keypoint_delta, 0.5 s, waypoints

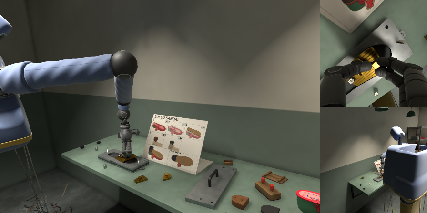R -242 564 1320, 1 100 -7, 6 -7 -100, 7, tips 0 -15 158, 15 16 161, -15 13 160. Base. Camera 620, -2 20 98, 100 8 0

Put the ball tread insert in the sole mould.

R506507501487499489486499504t500514492i500483489m500486491
